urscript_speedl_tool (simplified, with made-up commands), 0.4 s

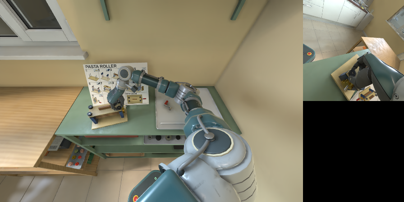R -198 501 364, 1 100 0, -80 1 -60, 7, tips 14 32 124, 15 64 125, 7 44 66, -10 40 59, -21 40 53. Base. Head -39 50. Camera 620, 0 77 64, 100 0 0

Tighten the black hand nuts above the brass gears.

speedl(in_tool([0.001, 0.001, 0.000, 0.02, -0.01, 0.71]), a=5)
rq_move(255)
set_thumb([0.000, 0.000, 0.000])
set_index([0.000, 0.000, 0.000])
set_middle([0.000, 0.003, -0.008])
set_ring([-0.002, 0.004, -0.003])
set_little([-0.001, 0.002, -0.005])
set_base([0.000, 0.000, 0.000])
set_head([0.00, 0.00])
